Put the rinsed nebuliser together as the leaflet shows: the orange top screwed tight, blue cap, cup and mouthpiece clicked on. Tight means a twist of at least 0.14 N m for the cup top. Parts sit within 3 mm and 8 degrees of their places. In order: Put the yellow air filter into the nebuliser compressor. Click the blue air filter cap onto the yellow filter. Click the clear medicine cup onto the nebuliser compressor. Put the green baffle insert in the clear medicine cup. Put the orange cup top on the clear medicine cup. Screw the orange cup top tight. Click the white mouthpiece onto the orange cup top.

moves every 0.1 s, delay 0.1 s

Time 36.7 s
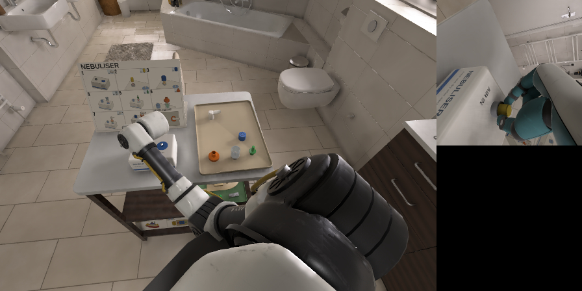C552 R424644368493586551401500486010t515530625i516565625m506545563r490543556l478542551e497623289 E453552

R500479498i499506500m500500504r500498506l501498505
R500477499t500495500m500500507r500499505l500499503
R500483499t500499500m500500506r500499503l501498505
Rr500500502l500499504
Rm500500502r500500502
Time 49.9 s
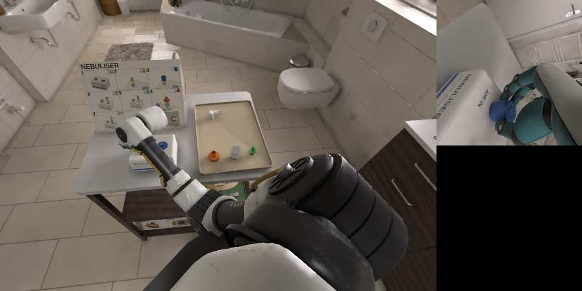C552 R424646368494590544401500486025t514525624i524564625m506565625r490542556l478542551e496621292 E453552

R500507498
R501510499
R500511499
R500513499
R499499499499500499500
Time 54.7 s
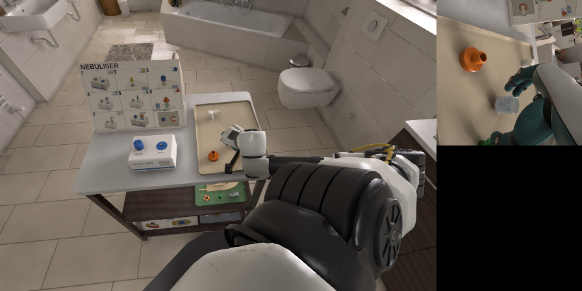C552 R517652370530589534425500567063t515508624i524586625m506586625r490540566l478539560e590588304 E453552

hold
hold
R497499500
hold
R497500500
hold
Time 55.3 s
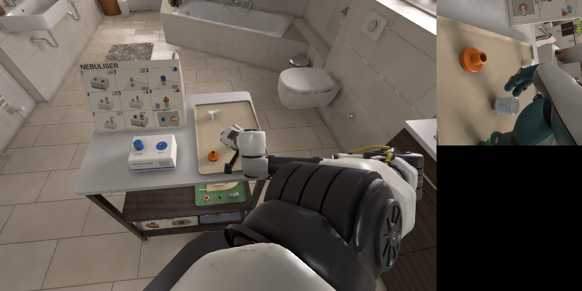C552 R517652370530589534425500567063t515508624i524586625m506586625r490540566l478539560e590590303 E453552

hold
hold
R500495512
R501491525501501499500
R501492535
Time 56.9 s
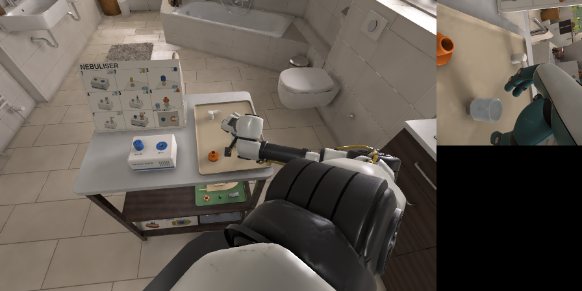C552 R518653387532588535426500567061t515509624i524585625m506585625r490540566l478539560e584595307 E453552

R499519499i500495500m500495500
R498523499500499499500t500504500i500495500m500495500
R498519499t500504500i500495500m500495500
R498510499t500504500i500495500m500495500
R499503499t500504500i500495500m500495500
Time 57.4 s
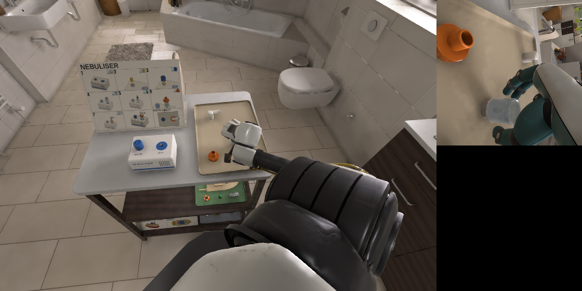C552 R518662387532588535426501567044t515517624i524576625m506576625r490540566l478539560e578606300 E453552

R499499500t500504500i500495500m500495500
Ri500495500m500495500
Rt500504500i500495500m500495500
Ri500495500m500495500
Rt500499500i500495500m500495500
Rt501507499i499497499m500497499
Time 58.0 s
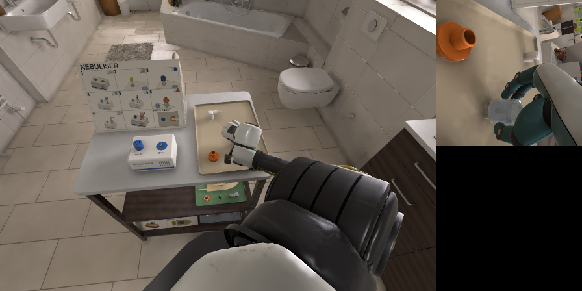C552 R518662387532588535426500567034t515520624i524569626m506569626r490540566l478539560e578606300 E453552

Rt502523494i498491497m500491496r500500498l501500498
Rt504538487i498485495m500486493r500500497
Rt504538485i498482494m499483492l501500497
Rt504538486i498480494m499482493r500500497
Rt503537486r500500497l501500497
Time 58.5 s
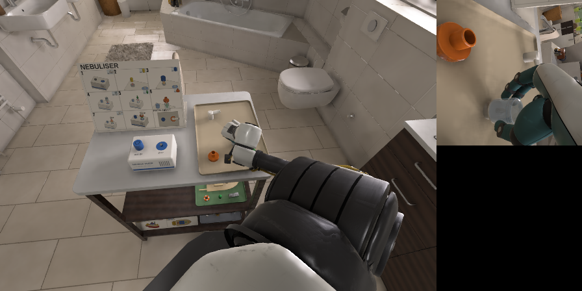C552 R518662387532588535426500567030t515523624i524568625m505568625r490540563l479539557e578606300 E453552

R499496500r500500497
R499490500m500482492r500500497l500500498
R497480499r500500497l500500498
R494469498500498500500
R483461495500495500500r500501498l500501498
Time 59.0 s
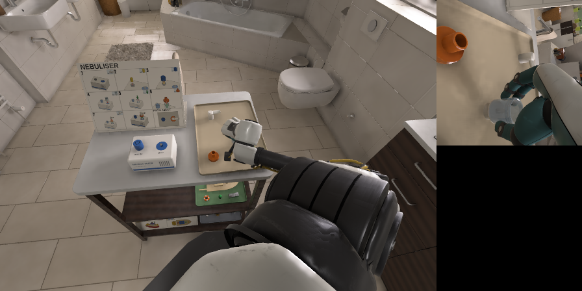C552 R517655387532588536425500566030t515523624i524568625m505568625r491540559l479539553e582599304 E453552

R468456492500492500500
R454458489500490500500
R444465487500488500500r499501499l500501499
R440474486500486500500
R437479485500485500500
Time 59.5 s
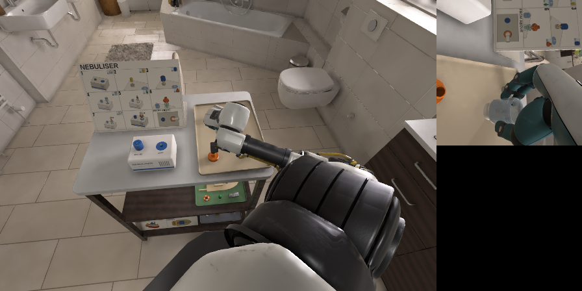C552 R495637381524588541414500551030t514523624i524568625m505568625r490541557l478541552e567611305 E453552

R436483485500485500500m500482493r500502499l500501499
R435487484500485500500
R436492485500486500500
R436495485500487500500
R442499486500490500500
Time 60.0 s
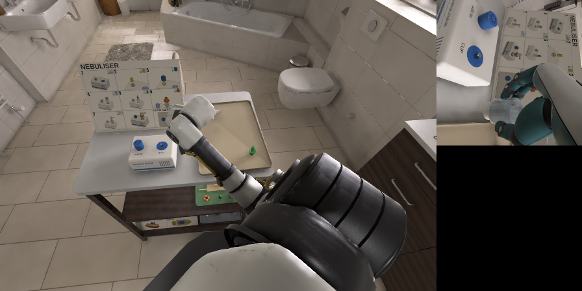C552 R460632373513588546404500526030t514523624i524568625m506568625r490543556l478542551e524627295 E453552

R449503487500492500500
R461508489500495500500
R475512493
R487511496
R496505498
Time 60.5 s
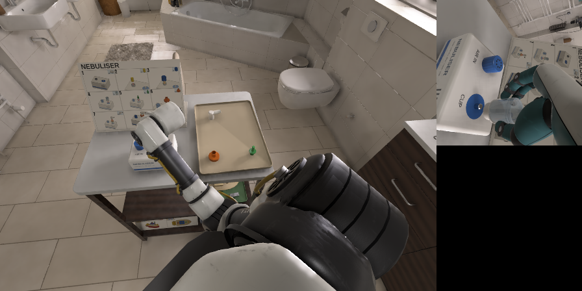C552 R445636370510588546402501521030t514523624i524568625m506568625r490543556l478542551e505626288 E453552

R499500498
hold
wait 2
Rt505537485
R501498498
R502498498
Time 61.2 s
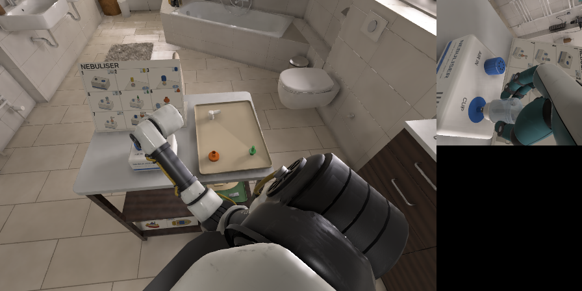C552 R445637370510588547402500521030t515523624i525568625m506568625r490543556l478542551e505626287 E453552

hold
hold
hold
R499498499499500501500
R500498499497500502500
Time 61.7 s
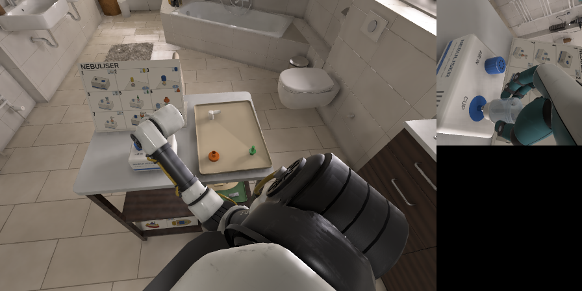C552 R445637370510588546402500521030t515524624i525568625m506568625r490543556l478542551e506626287 E453552

R500499500496500503500
R500500500496500503500
R500502499497500502500
R500503499498500501500
R499504498
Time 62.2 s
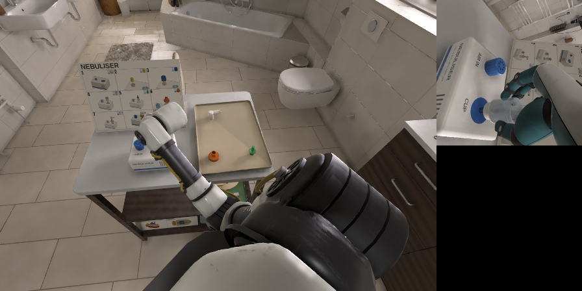C552 R445638370506591541402497521030t515524624i525568625m506568625r490543556l478542551e508626290 E453552

R499504498
R500504498
R500505499
R500505499
R500504499
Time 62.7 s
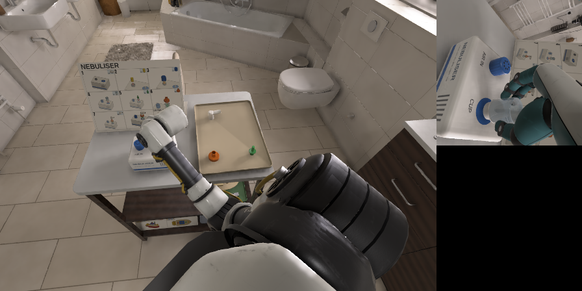C552 R445641370506591541402497521030t515524624i525568625m506568625r490543556l478542551e509627289 E453552

R500504499
R500504499
R500505498t505537486i496479493
R500507498
R500509498
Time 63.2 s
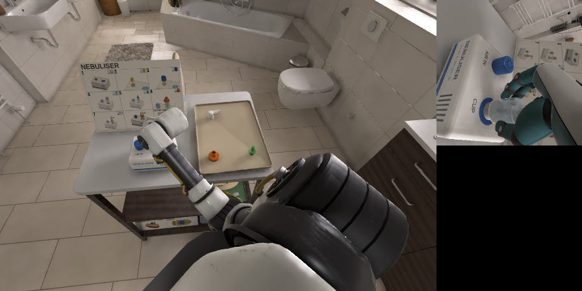C552 R445643370506591541402497521030t514524624i523568625m506569625r490543556l478542551e509627289 E453552

R500511499
R500513499
R500515499
R500516499t506537485i499481493m500481492
R500519500
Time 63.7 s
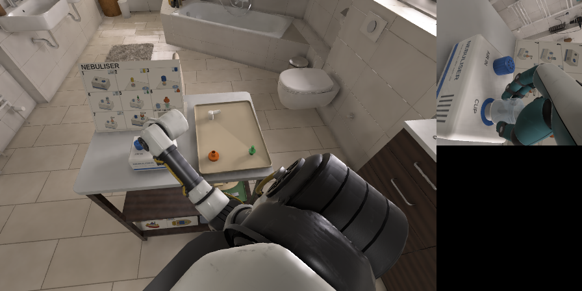C552 R444643371505590542402496521029t512524624i523568625m506569625r490543556l478542551e509627289 E453552

R499500501499500499500
R500499500
hold
hold
hold
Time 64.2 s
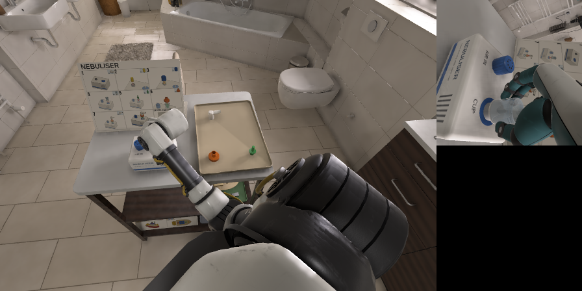C552 R445643370506591542402496521030t514523624i525567624m506568625r490543556l478542551e509627288 E453552

hold
R501498498499500499500
R501496498
hold
hold
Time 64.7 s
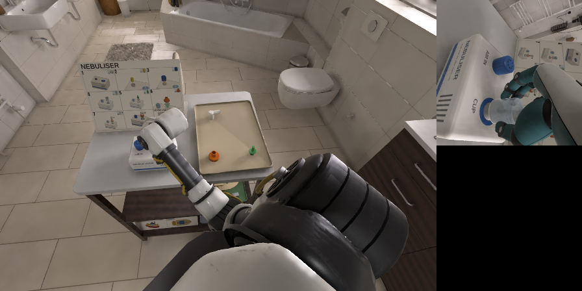C552 R445643370506591541402497521030t514523624i525567625m507568625r490543556l478542551e510627288 E453552

R501497498500500500500t504538486
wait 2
R500497498
hold
Rt501520495i498491498m499490497
R500498498t500501500i500500501m500499500
Rt500498500i500502500m500502500
R501497498t500496500i500504500m501504500
Rt501490499i500510499m500510499r500499502l500499501
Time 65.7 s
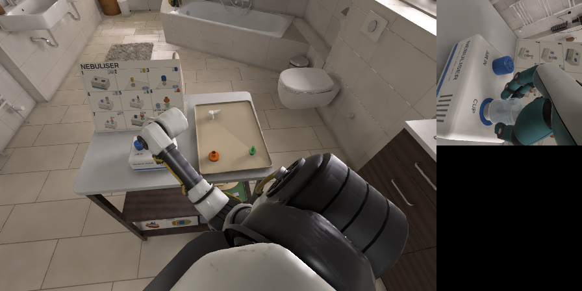C552 R445642370506591541402497521037t514519624i525571625m507572625r490543556l478542551e509627289 E453552

R500497499t501491500i499513500m500512500r500497503l501497503
R499493499t501495500i499507500m500508500r500498506l500499504
R499486499m500502500r500499504l500499503
R500482498t500501500l501499506
R500480499t500501500r500500502
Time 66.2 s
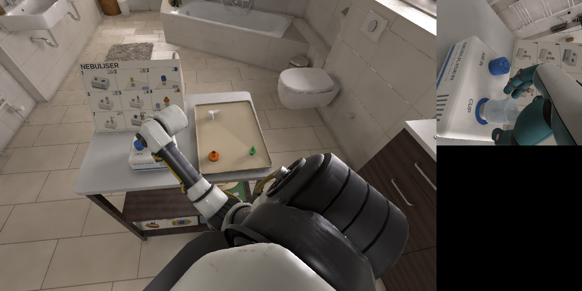C552 R445638370506591541402497521052t515513624i524580625m507581625r490540562l479539557e508626290 E453552

R500479499m500499500r500500502
R500476499r500500502
R500480498r500500502
R499487499r500500502
Rr500500502
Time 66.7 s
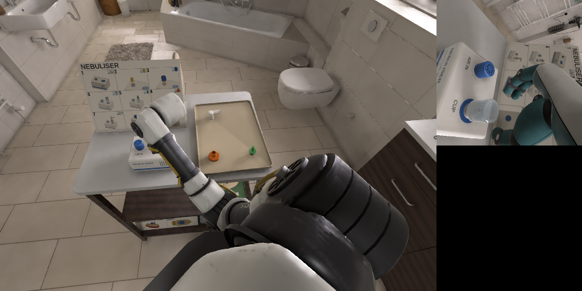C552 R445629370506591541402497521052t515513624i524580625m507580625r490540565l479539559e505625292 E453552

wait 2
Ri500501501m500499500
Rt500494501i498507501m499490497
Rt500485501i495516501m498471479
Rt500478499i494519499m499466460
Rt501481498i494518497m501478460
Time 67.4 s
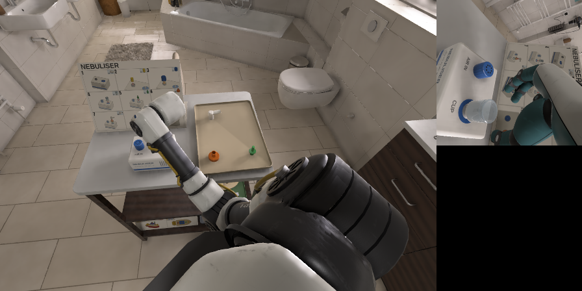C552 R445630370506591541402497521059t515500625i519596626m505551604r490540566l479539559e505625293 E453552

Rm501491474
Rt500495499m501499488
Rm501499494
Rm500500496
Rm500500498
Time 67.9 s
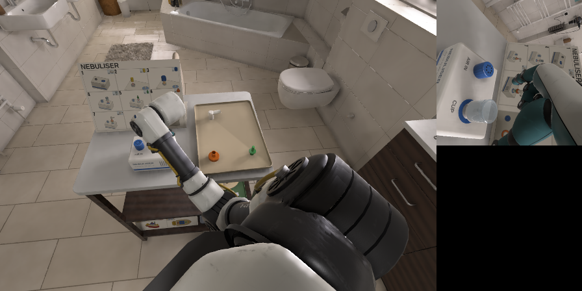C552 R445630370506591541402497521072t515488623i516606624m506544576r490540566l479539559e505625292 E453552

hold
R505495500499502500500t500511502i499482502
R514490504498506499500
R529493508496512498500t500513501i500485501
R543505509495517497500t500510500i500489500
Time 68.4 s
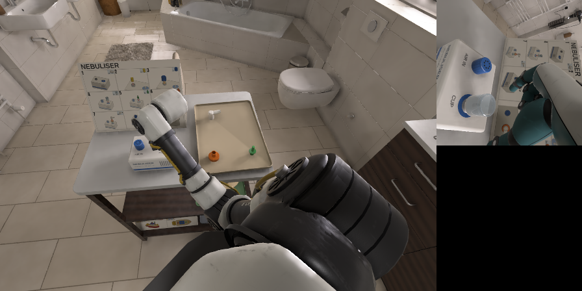C552 R451628372511592537404499529052t515499625i515588626m506544574r490540566l479539559e509624296 E453552

R554517509494521496500t500509500i500489500
R557521507495522495500t500510500i500489500
R557522506497522495500t500510500i500494500
R556522504498521496500t500509500i500494500
R557521504500521496500t500509500
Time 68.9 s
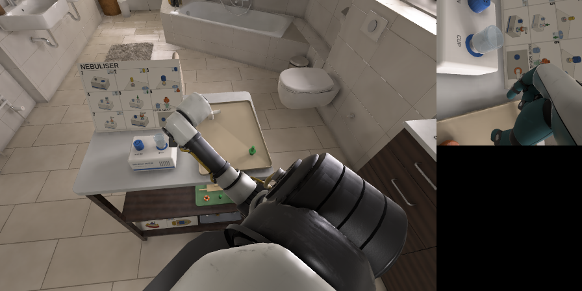C552 R483640375530593521424509565029t515515625i515574626m506544574r490540566l479539559e534625299 E453552

R558519503501521496500t500501499i500495499
R559517502502520496500t501514497i502483496m500500498r500500498l500501499
R559515501503519497500t500503499i500496499m499500500r499500500l500501500
R560514500505519497500t501514498i501489498m500500498r500500498l500500499
R560512499506518497500t500497501i499510502m500500501r500500501l500500501
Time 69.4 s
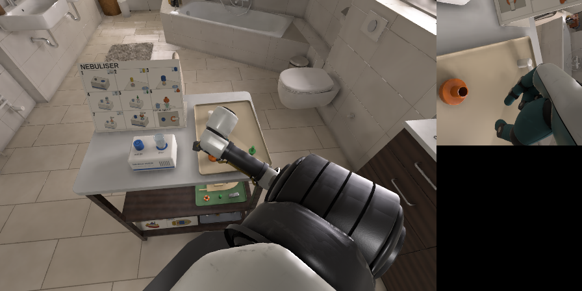C552 R513649376541590514451508587011t516527623i516562624m506543573r490540565l479539559e565615299 E453552

R555509498506516498500
R547506497506513499500t499493501l500500501
R537505495506510500500
R527505494504507501500
R516504495502504501500
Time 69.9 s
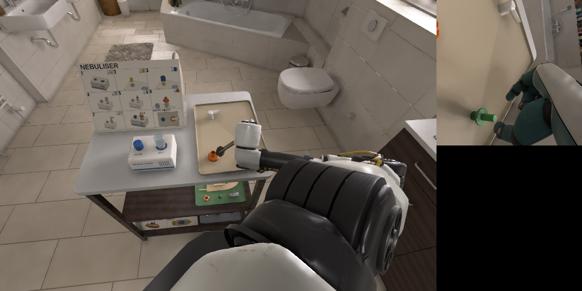C552 R533652375543589514467501595022t515521624i515572625m506543574r490540566l479539560e588591305 E453552

R506501498501502500500
hold
hold
hold
hold
R498500500
